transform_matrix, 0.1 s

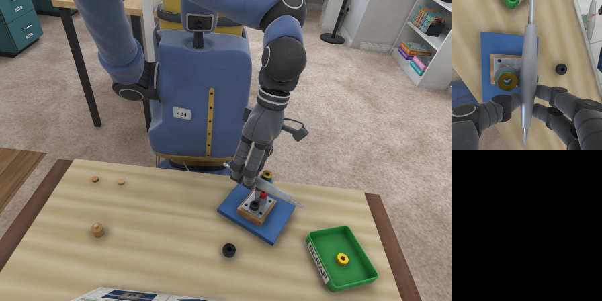R 577 154 146, 20 -11 -97, 81 -55 22, 14, tips 0 -18 175, 15 19 177, -15 17 177. Camera 1000 58 625, -72 6 -69, 0 100 8
matrix: 0.555 0.808 0.198 0.577 0.831 -0.546 -0.105 0.154 0.023 0.223 -0.975 0.146; gripper: 0.014; thumb: 0.000 -0.018 0.175; index: 0.015 0.019 0.177; middle: -0.015 0.017 0.177

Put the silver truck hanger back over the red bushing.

matrix: 0.559 0.803 0.206 0.577 0.829 -0.551 -0.101 0.154 0.033 0.227 -0.973 0.144; gripper: 0.000; thumb: 0.000 0.008 0.161; index: 0.015 -0.003 0.167; middle: -0.015 -0.002 0.168
